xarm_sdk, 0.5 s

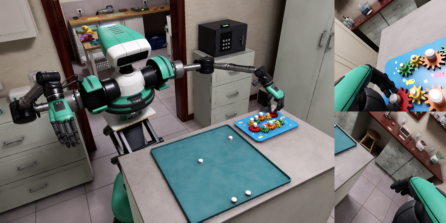R 359 -380 1148, 0 -1 -100, 100 -8 0, 96, tips 15 -12 123, 21 106 124, 4 106 125, -13 107 122, -28 104 102. L 533 636 927, 0 0 -100, -98 -20 -1, 15, tips 15 -30 124, 24 -60 126, 6 -60 126, -10 -43 56, -22 -41 51. Base. Camera 1177 -467 1665, -72 45 -52, 57 82 -7
right.set_servo_cartesian([359.4, -380.4, 1148.3, -179.8, 0.4, 85.2])
right.set_gripper_position(850)
right.move_thumb(14.9, -12.0, 123.1)
right.move_index(21.1, 105.7, 124.2)
right.move_middle(3.9, 106.3, 125.3)
right.move_ring(-12.5, 106.7, 121.6)
right.move_little(-28.1, 104.4, 102.2)
left.set_servo_cartesian([533.3, 635.5, 927.3, -179.7, 0.2, -78.4])
left.set_gripper_position(135)
left.move_thumb(15.4, -29.8, 124.5)
left.move_index(23.9, -59.9, 126.1)
left.move_middle(6.1, -60.0, 125.6)
left.move_ring(-9.7, -42.8, 56.1)
left.move_little(-22.2, -41.5, 51.0)
base.move(0.0, 0.0, 0.0)

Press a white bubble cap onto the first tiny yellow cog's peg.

right.set_servo_cartesian([359.2, -380.7, 1148.1, -179.8, 0.3, 85.2])
left.set_servo_cartesian([532.2, 606.9, 962.4, -179.7, 0.2, -79.3])
left.set_gripper_position(324)
left.move_thumb(15.3, -20.8, 124.4)
left.move_index(23.9, -72.0, 126.0)
left.move_middle(6.1, -72.2, 125.6)
left.move_ring(-9.7, -40.8, 60.1)
left.move_little(-21.3, -40.2, 54.2)
base.move(0.0, -0.1, 0.0)
